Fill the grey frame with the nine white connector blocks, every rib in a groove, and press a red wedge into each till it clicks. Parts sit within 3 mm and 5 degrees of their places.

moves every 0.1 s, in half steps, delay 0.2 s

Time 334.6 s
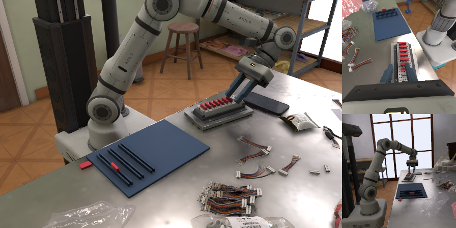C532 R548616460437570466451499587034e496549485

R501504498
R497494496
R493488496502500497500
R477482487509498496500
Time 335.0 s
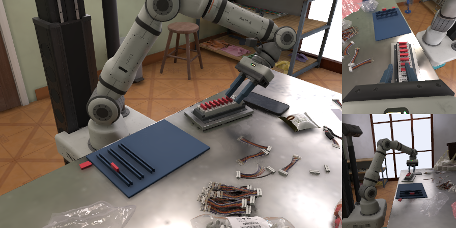C532 R548616460437570466451499587034e496549485

R457484474516494495500
R432490458524492493500
R414496445532490492494
R402500438535492490500
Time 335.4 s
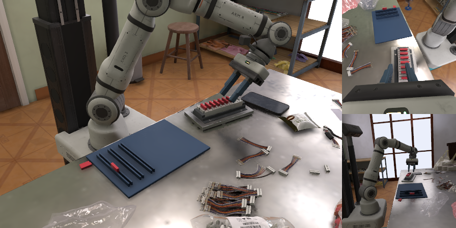C532 R542613456440575470448493585034e489546483

R398504436535492487500
R396506435530494483500
R395508437527498481500
R395510437523502479500
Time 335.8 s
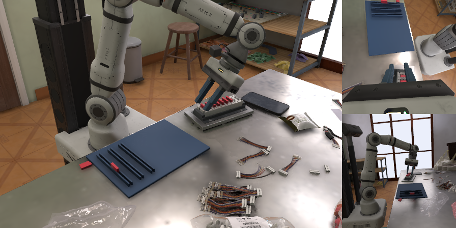C532 R520613443449585487442477578028e469539480

R396510435518504476500
R396510435513506473500
R396512435508508473500
R397514434503508474500
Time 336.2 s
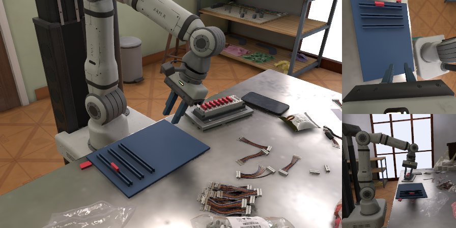C532 R498616430465594502439475575028e450536483

R396516433499510477500
R395516434496510479500
R395518434493508480500
R399520435491506483500
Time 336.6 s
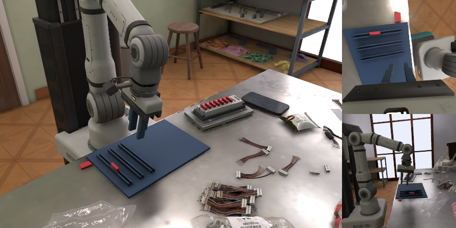C532 R475619416484599507440485579028e443536491

R404522437490506485500
R421524449491504491500
R439522461494500494500
R465522476498500499500
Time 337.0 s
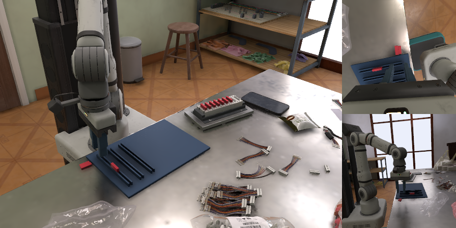C532 R454623404498600501443498582028e445536491

R485518489
R497512496
R498504499500500500500
R500500500
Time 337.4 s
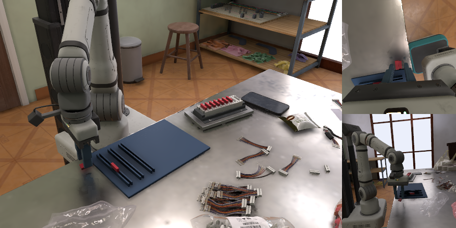C532 R448628399499600500443500582028e446536487

hold
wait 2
R501506498499500497500
R499512497498500495472
R498510499
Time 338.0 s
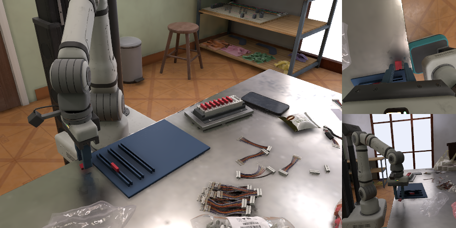C532 R448628399500600500443500582028e446536486

R500504500
hold
R500498500
R500488500
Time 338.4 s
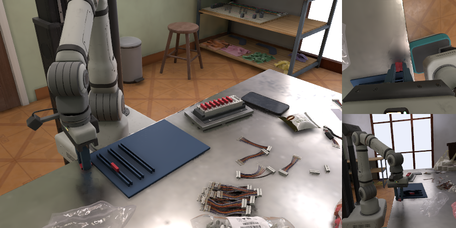C532 R448630399502600499443502582018e446536486

R503478502
R519472506500508500500
R536472513502516501500
R561476522502528501500
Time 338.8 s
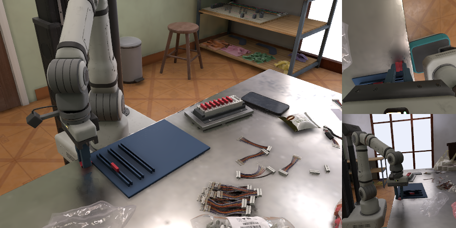C532 R448627399502600499443502582018e446536487

R583484532500538500500
R602492539500548500500
R612500542501552498500
R609508543503550499500
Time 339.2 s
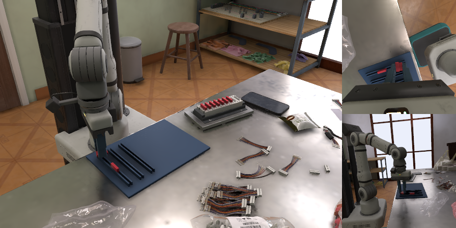C532 R460622404500600499460501592018e445536492

R595512539503544499500
R573518529501534498500
R553522520501524498500
R528522511501514498500
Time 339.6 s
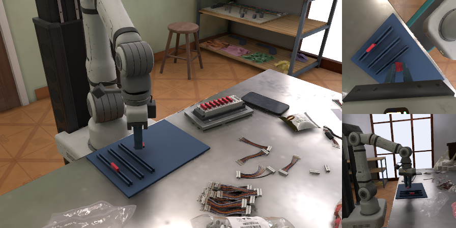C532 R483623412499600500495500600018e443536491

R511520504
hold
hold
hold
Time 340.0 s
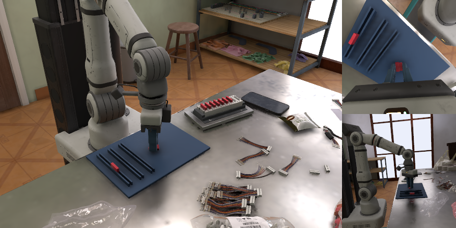C532 R490628415500600500507500600018e444536489

R498502499500500500510
hold
hold
hold
